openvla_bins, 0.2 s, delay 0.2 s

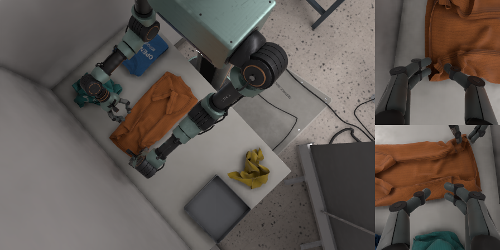R -295 -49 1240, 38 47 79, -70 71 -8, 26, tips 0 -22 146, 12 21 147, -12 21 147. L -237 147 1274, -32 -8 94, 63 -76 14, 24, tips 0 21 146, 12 -20 146, -12 -20 146. Base. Camera 1322, 0 -10 -99

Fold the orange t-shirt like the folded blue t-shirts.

128 128 128 128 128 128 54 128 128 128 128 128 128 128 128 128 128 128 129 128 128 126 49 128 128 128 128 128 128 128 128 128 128 128 128
